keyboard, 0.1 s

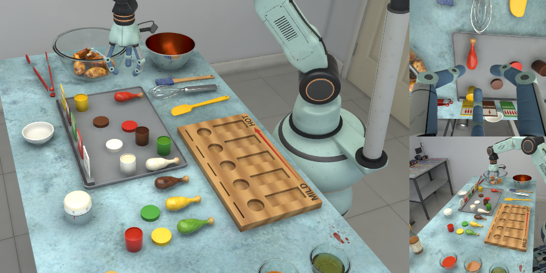R -185 742 1285, 1 100 -1, -5 -1 -100, 50, tips 0 -33 147, 28 16 146, -28 16 146. Base. Camera 871, 4 61 79, 100 -7 0

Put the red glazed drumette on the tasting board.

> a5 f6 w2 e1
